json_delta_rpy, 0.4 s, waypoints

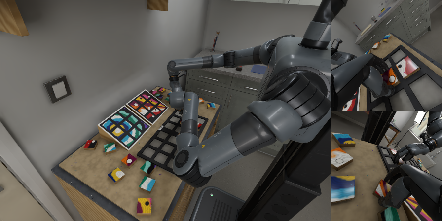R 543 -225 38, 0 0 -100, -68 74 0, 47, tips 17 15 124, 26 79 125, 6 79 125, -13 40 67. L 418 -62 44, 1 0 -100, 0 100 0, 45, tips 17 -17 123, 26 -79 124, 6 -78 124, -14 -43 56. Base. Camera 186 631 645, 37 -71 -60, -88 -48 3

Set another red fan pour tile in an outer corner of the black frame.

{"right": {"position": {"x": 0.2, "y": -0.2, "z": -1.8}, "rotation": {"roll": -0.1, "pitch": 0.0, "yaw": -0.1}, "grip": 0.32, "thumb": {"thumb_x": 0.9, "thumb_y": 12.7, "thumb_z": -1.9}, "index": {"index_x": -0.1, "index_y": -4.2, "index_z": -1.0}, "middle": {"middle_x": 0.0, "middle_y": -6.5, "middle_z": -1.9}, "ring": {"ring_x": 0.0, "ring_y": 0.0, "ring_z": -3.0}}, "left": {"position": {"x": 0.5, "y": 0.0, "z": -2.5}, "rotation": {"roll": 0.1, "pitch": 0.1, "yaw": 0.1}, "grip": 0.32, "thumb": {"thumb_x": 0.3, "thumb_y": -12.6, "thumb_z": -1.9}, "index": {"index_x": -1.0, "index_y": 6.5, "index_z": -0.8}, "middle": {"middle_x": 0.0, "middle_y": 6.3, "middle_z": -1.1}, "ring": {"ring_x": 0.1, "ring_y": -0.1, "ring_z": 0.0}}, "base": {"forward": 0.1, "left": 0.0, "turn_left": 0.0}}
